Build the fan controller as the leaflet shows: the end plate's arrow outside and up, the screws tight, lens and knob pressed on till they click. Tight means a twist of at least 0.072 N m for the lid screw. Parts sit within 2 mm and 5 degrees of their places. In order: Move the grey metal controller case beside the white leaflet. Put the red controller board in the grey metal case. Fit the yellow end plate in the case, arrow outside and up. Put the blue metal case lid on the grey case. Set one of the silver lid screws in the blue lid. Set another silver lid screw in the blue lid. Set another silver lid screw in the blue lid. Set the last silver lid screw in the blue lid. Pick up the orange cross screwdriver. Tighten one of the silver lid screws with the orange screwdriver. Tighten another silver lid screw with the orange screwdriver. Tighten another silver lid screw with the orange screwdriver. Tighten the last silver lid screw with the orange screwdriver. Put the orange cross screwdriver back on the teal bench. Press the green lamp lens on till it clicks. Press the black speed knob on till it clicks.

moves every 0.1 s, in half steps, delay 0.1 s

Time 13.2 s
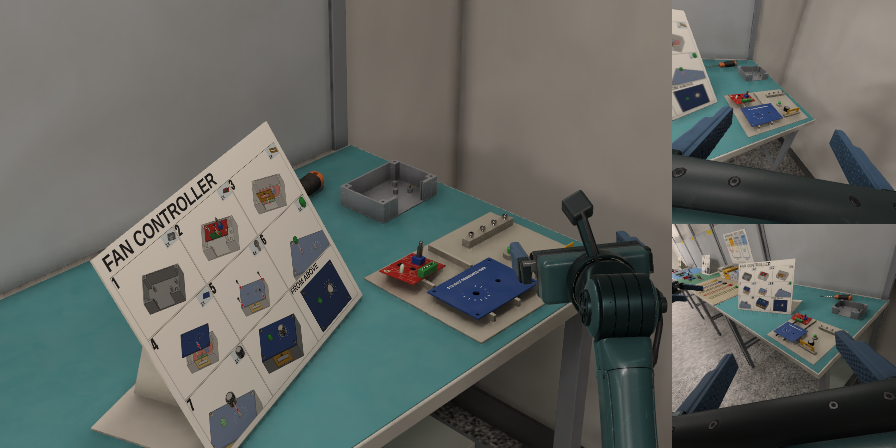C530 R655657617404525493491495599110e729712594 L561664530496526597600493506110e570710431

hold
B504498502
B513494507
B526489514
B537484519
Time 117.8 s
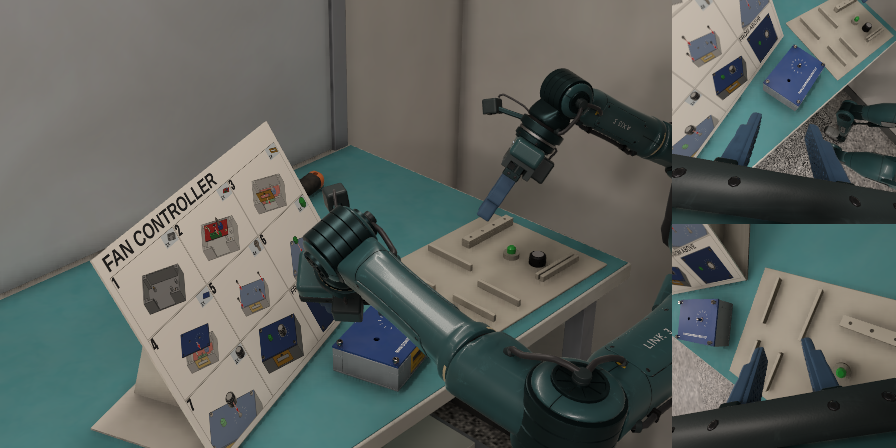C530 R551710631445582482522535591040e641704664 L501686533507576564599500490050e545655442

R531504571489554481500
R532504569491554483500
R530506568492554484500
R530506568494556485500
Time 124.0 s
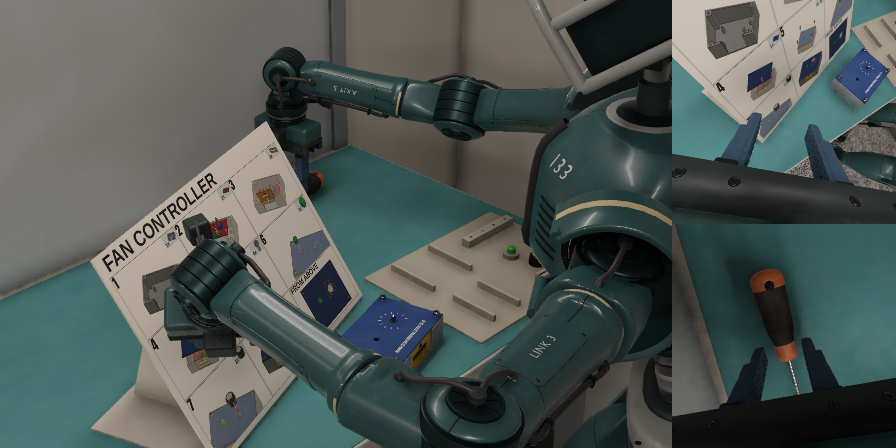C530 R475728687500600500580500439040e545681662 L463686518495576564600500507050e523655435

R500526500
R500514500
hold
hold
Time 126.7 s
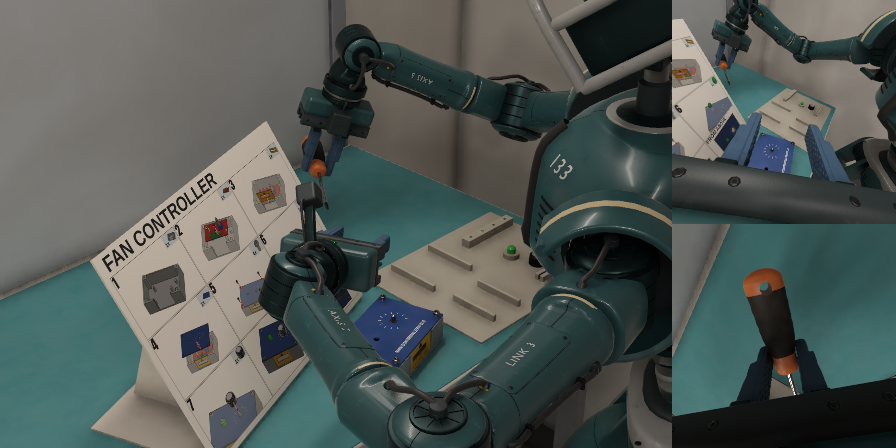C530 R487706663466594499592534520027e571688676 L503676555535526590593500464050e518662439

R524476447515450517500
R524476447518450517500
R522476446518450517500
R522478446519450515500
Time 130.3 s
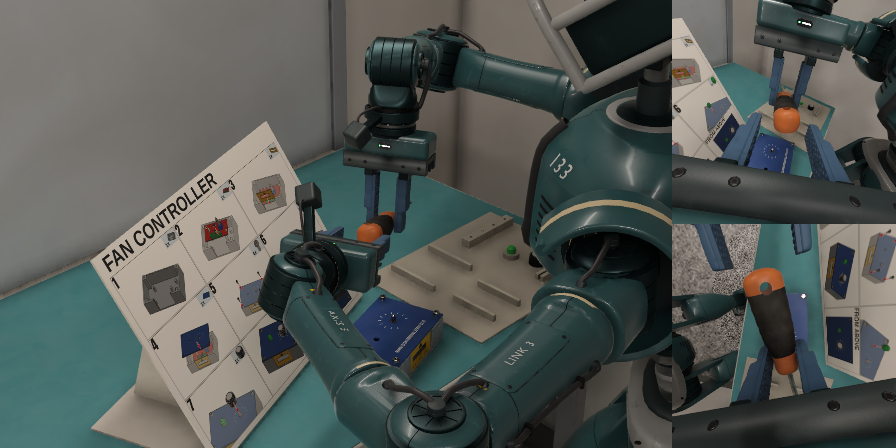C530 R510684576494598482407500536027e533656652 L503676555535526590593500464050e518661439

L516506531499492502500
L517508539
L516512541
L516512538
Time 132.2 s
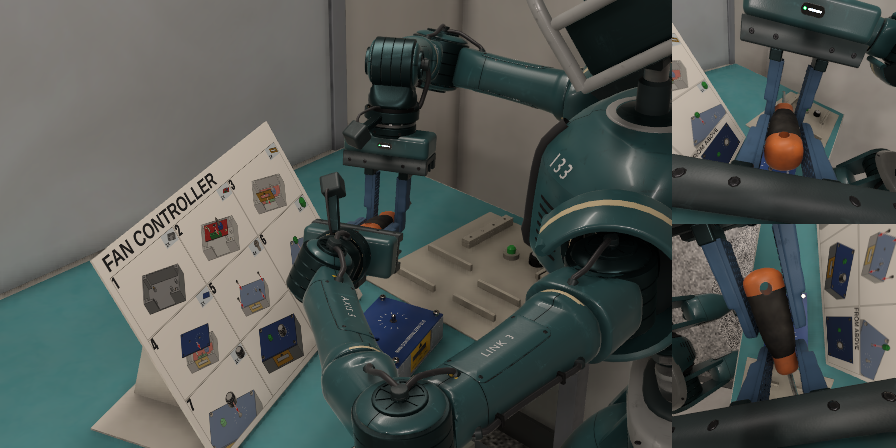C530 R510684576493598482407500536027e533656652 L508679568531526592595501468033e511663446

R500500500500498500519
hold
hold
hold
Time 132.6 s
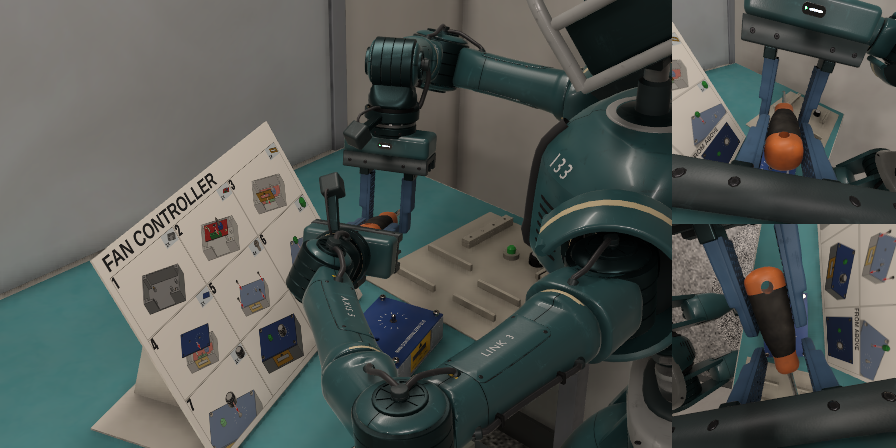C530 R510684576494598482407500536044e533656652 L508679568531526591595501468033e511662446

hold
hold
R503482502
R504462508e508466509
R506450512496502502500e518450517
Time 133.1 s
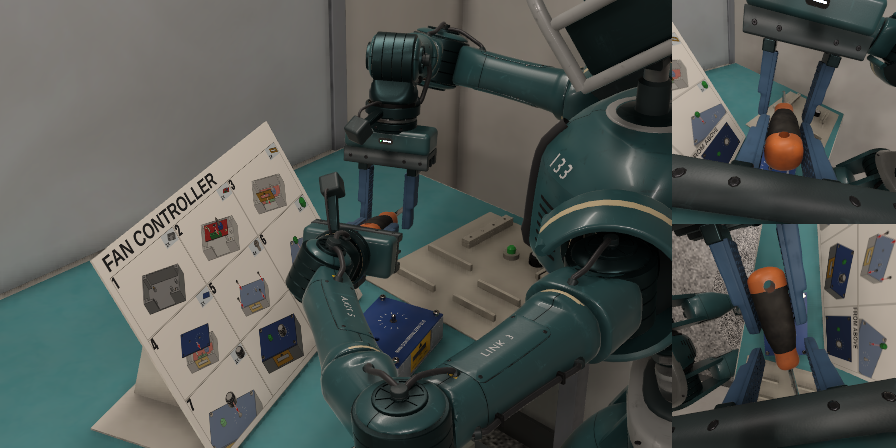C530 R511681576494598482406500535046e533655652 L508679568531526591595501468033e511662446

R509454517491502505540
R514494527474504513540
R519538533459508519540
R523562536454508519540
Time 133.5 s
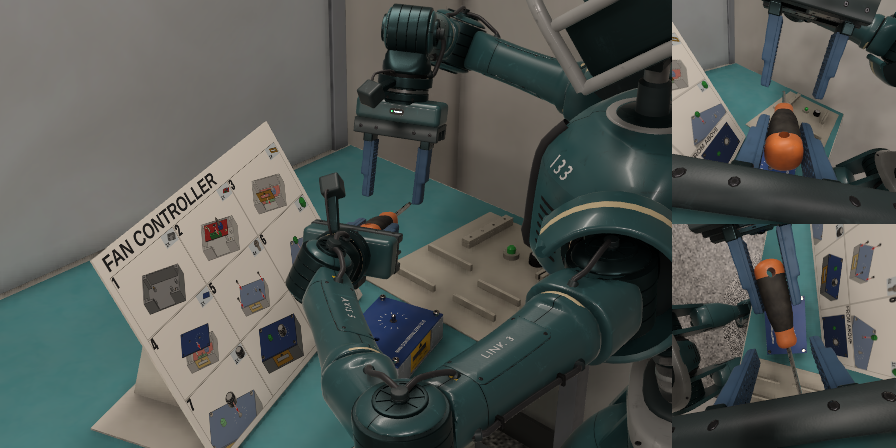C530 R513677581486594469407498538062e540652661 L508679568531526591595501468033e511663446

R523568532454508519540
R523574532453508521535
R523578532453508521500 L500498500499500502500
R525582533454508519500e680520541 L502498497486500504500
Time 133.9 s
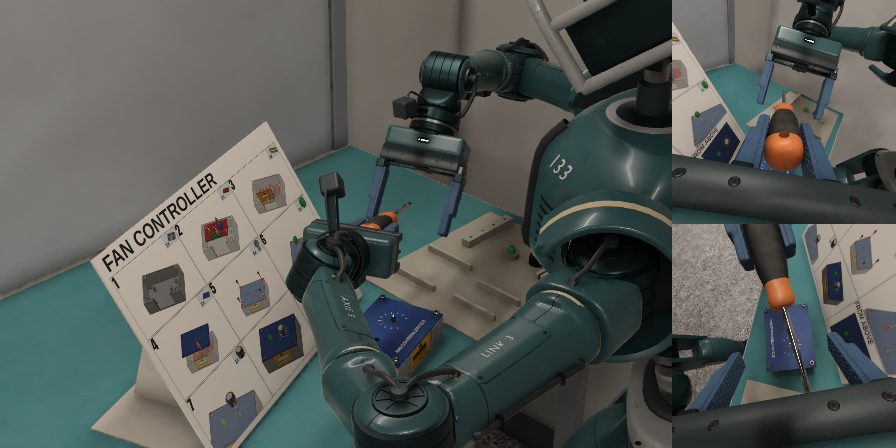C530 R519693589469574440410498544098e569673680 L508679568531526591595501468033e511663446

R523582532454508519500 L502496491473500509500
R517570527462508516500 L503494487467498512500e498438506
R509562520472506513500 L501494486464498513500e498432509
R504556511478504511500 L498492483460498514500
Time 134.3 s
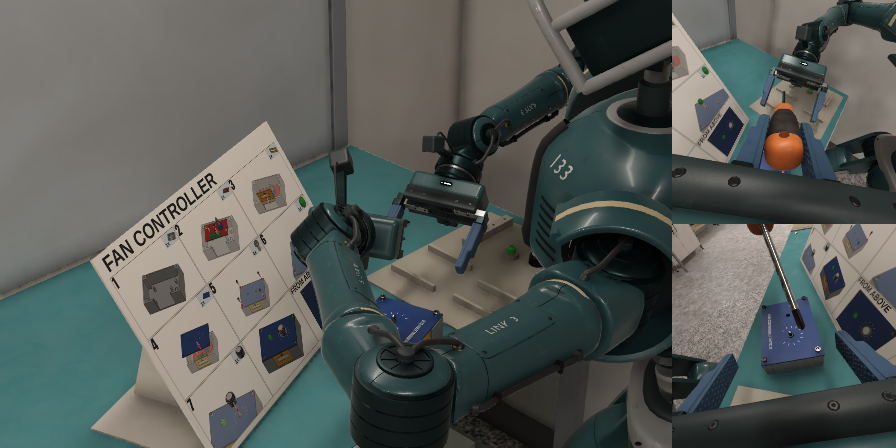C530 R523710595457548423413500549110e602674686 L509678566527546584595501468033e510654447

R497546500489504507500e509530492 L499492482453498517500
R493532492 L502492481448498517500
L505492481448498517500
L508494483448500517500
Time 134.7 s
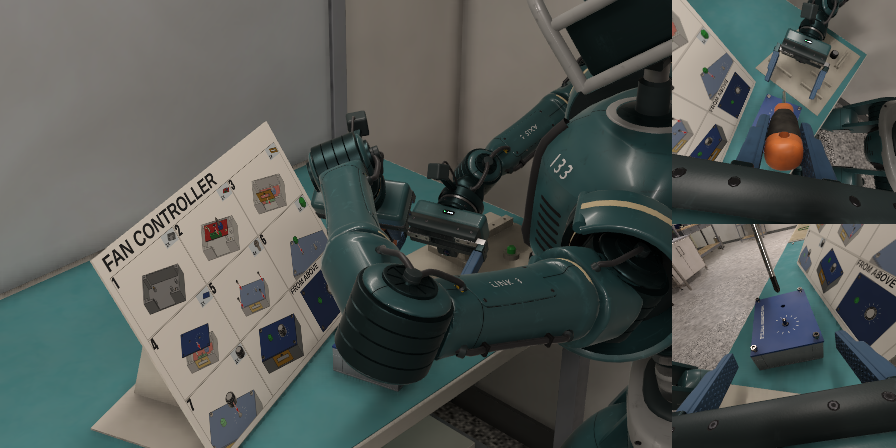C530 R523719595453540421414500551110e605679684 L509676562519576562595501469033e509637453

R502500501 L511494486448500517500
L513494487448500517500e502422578
L512494484449502516500e508426580
L509492482452502515500
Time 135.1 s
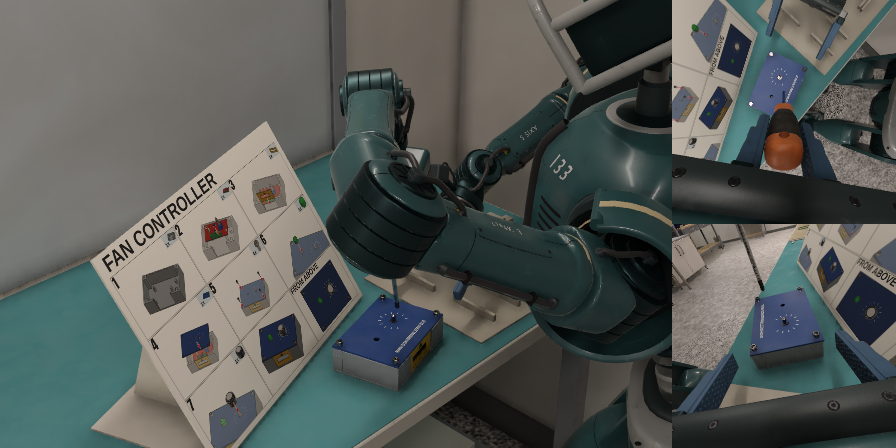C530 R523719595453541421414500551110e605679684 L512675559507596526595501469033e508620468

L505492484460502512500
L503494487474502507500
L501496493
R500500497 L500500497497500500500
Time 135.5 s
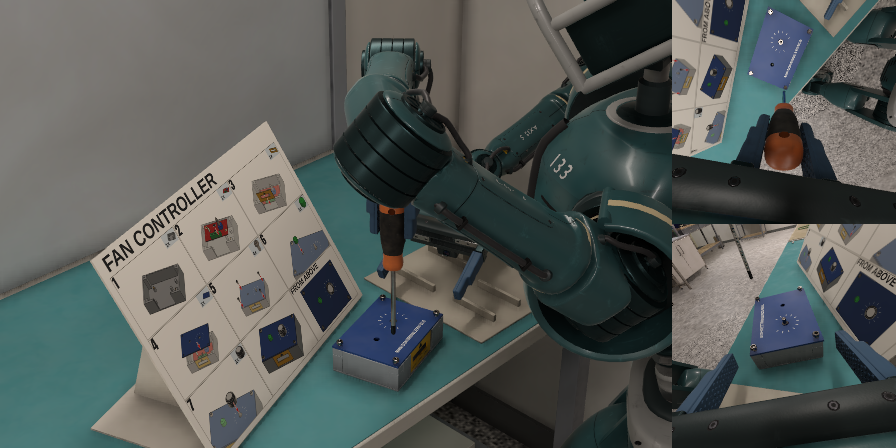C530 R523719595453541421414500551110e605679684 L513674555500600500595500468033e509610481

hold
R500500500
hold
hold
hold
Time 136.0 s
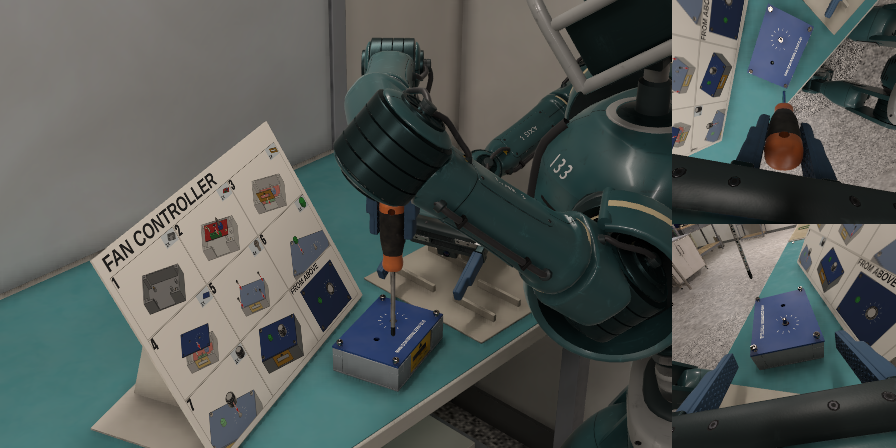C530 R523719595453541421414500551110e605679684 L513674555500600500595500468033e509610482

L503500500
hold
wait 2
R492510488 L500504500500454500500
R483522473 L500508500502408501500e526472503
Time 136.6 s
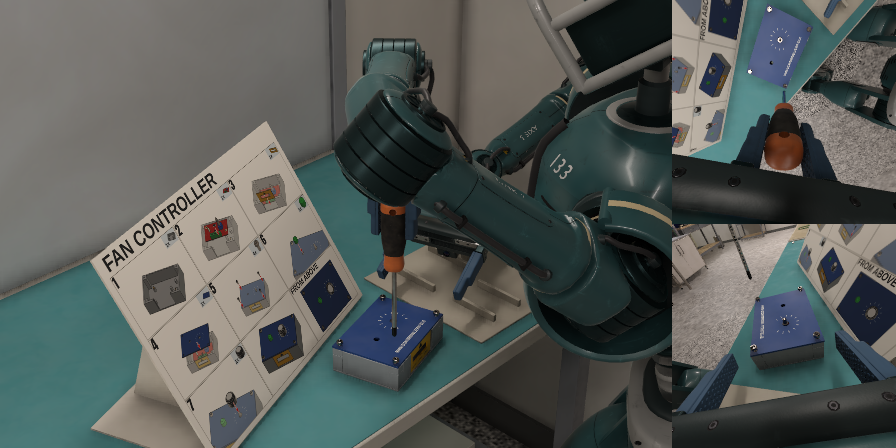C530 R523719595453541421414500551110e605679684 L513674555500600500595500468033e510610481

R478526467 L502508501500394503500e533464506
R477524464 L502508501499392502500e534464512
R479522465 L502508501499392502500e534464515
R482520468 L502506501500392503500e536466516
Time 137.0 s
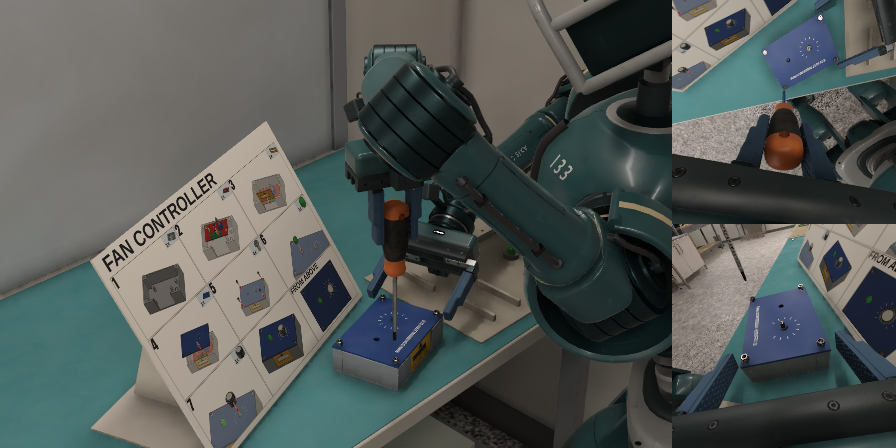C530 R519724588453540421414500551110e597687682 L513676555500600500591500542033e516603483

R484518472 L503506502500392503500e523478513
R486514476 L503508502499392502500e508492509
R491508485 L500510500499392502500e505496509
L500508500499392502500e502498504
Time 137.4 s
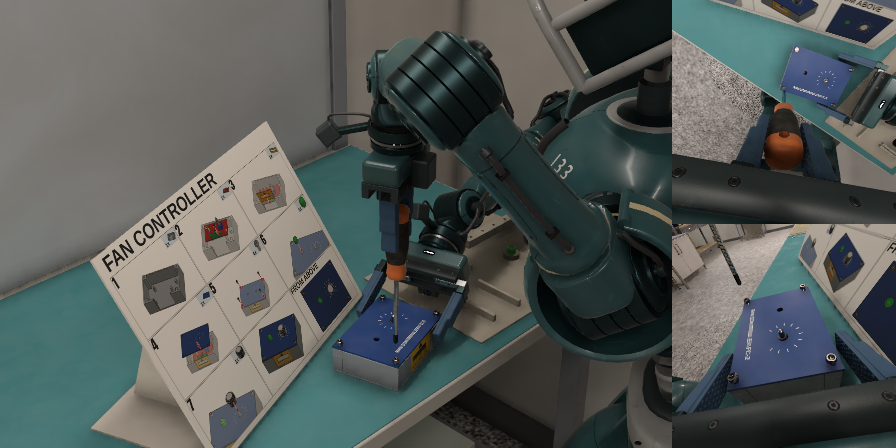C530 R515728582453540421414500551110e591694678 L514678556499600500529500596033e521598486

L502508501499392502500e499500504
L499508502499392502500e496502505
L499508502499392502500e493504502
L500508500500398503500e505494507
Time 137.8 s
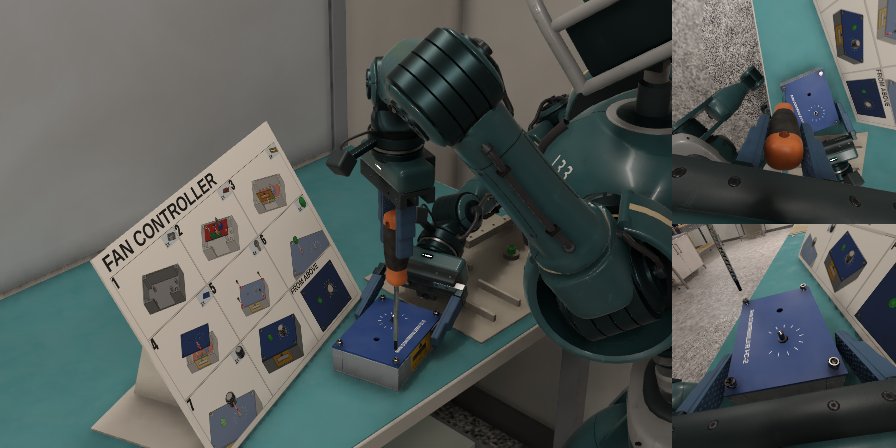C530 R515729581453540421414500551110e590695678 L514680556500600499449500586033e521598487

L500504500502438501500e511490506
L500500500500480500500
hold
L500500500500500500500
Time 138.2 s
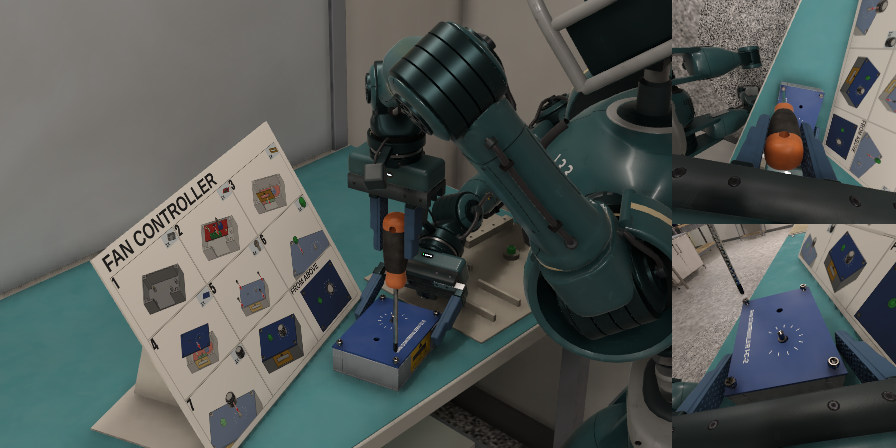C530 R515729581453540421414500551110e590695678 L514681556500600500415500552033e522597488

R500500500500500500460
R500500500500500500460
R500500500500500500460
R499500502500500500460
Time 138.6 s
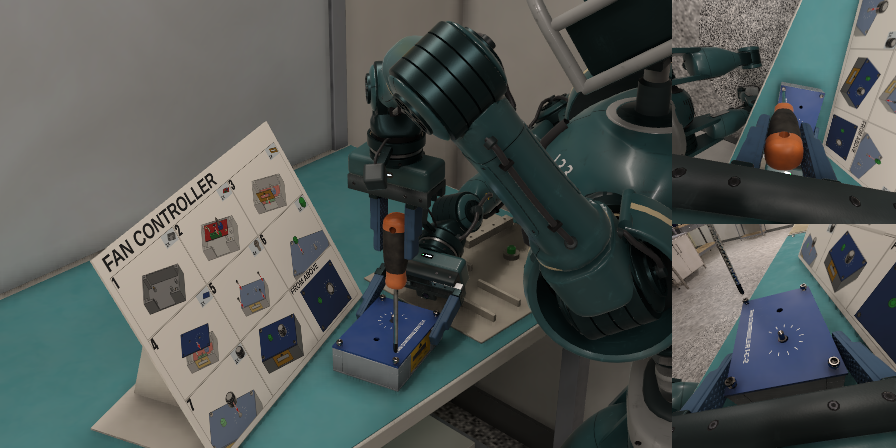C530 R515729581454540421414500551100e590695678 L514681556500600500415500552033e522597488

R499500502500500500490
R499500502500500500490
R499500502500502500490
hold
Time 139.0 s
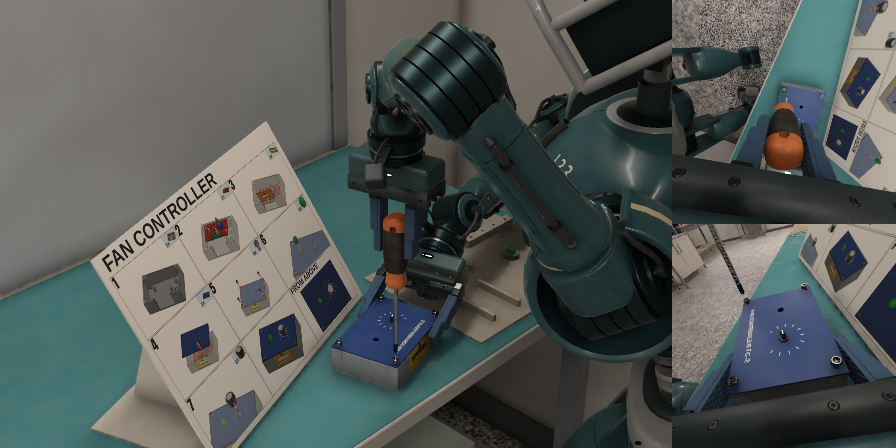C530 R515729581454540421414500551100e590695678 L514681556500600500415500552033e522597488

hold
hold
R499500502500500500500
hold
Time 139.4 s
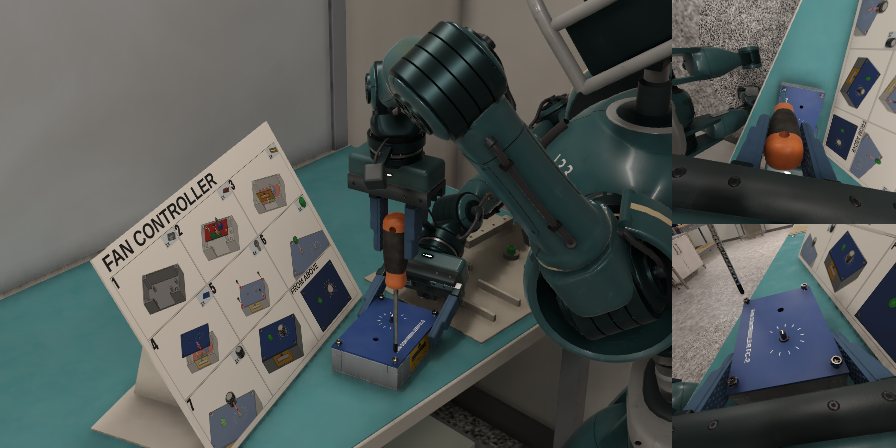C530 R515729581453540421414500551100e590695678 L514681556500600500415500552033e522597488

hold
L498502499
L498506499
L498508499
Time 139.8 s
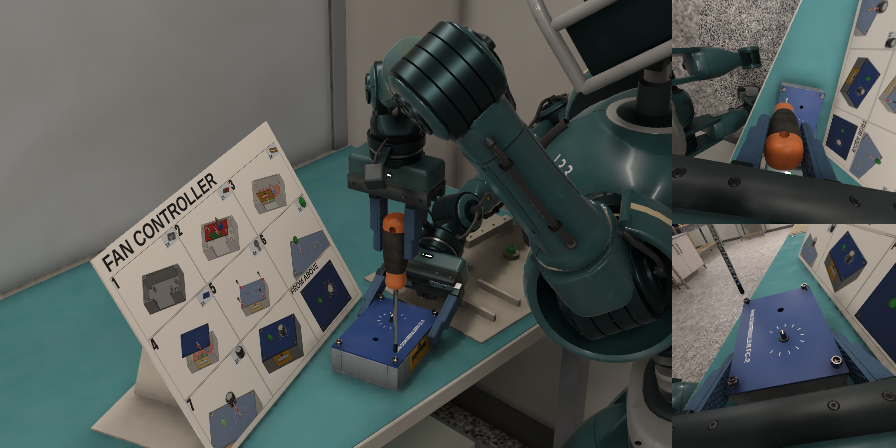C530 R515729581454540421414500551100e590695678 L514681556499600500415500552033e522597488

L498508499
L498508499
L500508500
L500508500
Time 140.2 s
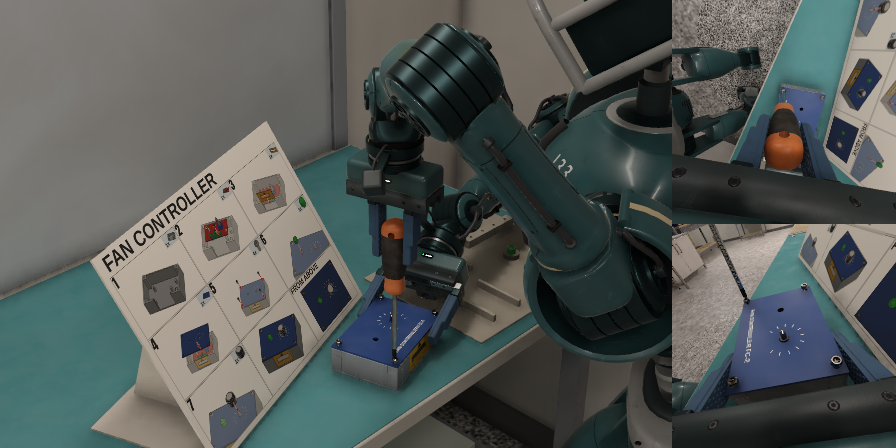C530 R515729581454540421414500551100e590695678 L513683556500600500415500552033e521597488

L498508499500508500500
L498506499500548500500
L498506499500594500500
L498506499501614498500
